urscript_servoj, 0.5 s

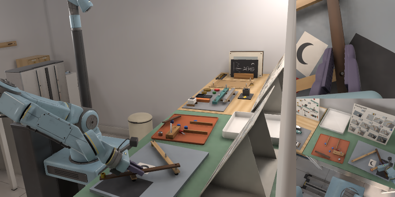R joints 98 57 73 132 -18 12 113, 439 -182 50, 64 45 -62, 57 -82 -1, 17. Torso joints 416. Base. Camera 876 -917 559, -44 85 -28, 89 44 -7
servoj([1.7123, 0.9968, 1.2701, 2.3093, -0.3184, 0.2031, 1.9687])
rq_move(196)
set_torso([0.416])
set_base([0.000, 0.000, 0.0000])

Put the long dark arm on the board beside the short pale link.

servoj([1.6896, 0.9812, 1.2375, 2.3119, -0.3189, 0.1844, 1.9703])
rq_move(220)
set_base([0.000, 0.000, -0.0001])
